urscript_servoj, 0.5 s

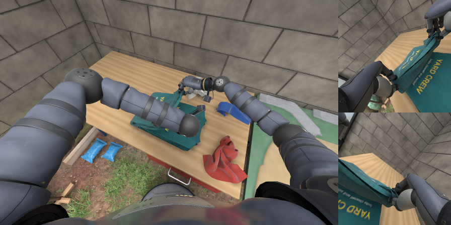R joints 41 38 -48 82 96 -38 -50, 622 -117 969, 25 38 -89, 48 75 46, 2, tips 18 34 125, 23 52 126, 4 49 126, -13 47 122, -28 49 109. L joints 84 -2 -114 104 52 -112 148, 439 -8 970, 18 13 -98, -77 -60 -22, 0, tips 14 -38 124, 21 -54 127, 7 -52 127, -13 -47 121, -27 -49 109. Torso joints 795. Base. Head -5 55. Camera 122 -6 1495, 57 -5 -82, -9 -100 0
servoj([0.7228, 0.6637, -0.8375, 1.4289, 1.6800, -0.6617, -0.8647]) # right
rq_move(251) # right
set_thumb([0.018, 0.034, 0.125]) # right
set_index([0.023, 0.052, 0.126]) # right
set_middle([0.004, 0.049, 0.126]) # right
set_ring([-0.013, 0.047, 0.122]) # right
set_little([-0.028, 0.049, 0.109]) # right
servoj([1.4644, -0.0430, -1.9837, 1.8190, 0.9041, -1.9528, 2.5823]) # left
rq_move(255) # left
set_thumb([0.014, -0.038, 0.124]) # left
set_index([0.021, -0.054, 0.127]) # left
set_middle([0.007, -0.052, 0.127]) # left
set_ring([-0.013, -0.047, 0.121]) # left
set_little([-0.027, -0.049, 0.109]) # left
set_torso([0.795])
set_base([0.000, 0.000, 0.0000])
set_head([-0.0875, 0.9603])

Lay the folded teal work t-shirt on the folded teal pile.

servoj([0.6296, 0.6880, -0.7795, 1.4003, 1.7793, -0.6680, -1.0262]) # right
rq_move(255) # right
set_thumb([0.020, 0.068, 0.109]) # right
set_index([0.018, 0.030, 0.116]) # right
set_middle([0.005, 0.039, 0.120]) # right
set_ring([-0.013, 0.046, 0.122]) # right
servoj([1.2855, -0.0833, -1.9227, 1.7228, 0.7425, -2.0134, 2.5068]) # left
set_thumb([0.019, -0.070, 0.108]) # left
set_index([0.019, -0.031, 0.116]) # left
set_middle([0.004, -0.041, 0.121]) # left
set_ring([-0.012, -0.047, 0.121]) # left
set_little([-0.027, -0.050, 0.109]) # left
set_base([0.000, 0.000, 0.0002])
set_head([-0.0852, 0.9599])
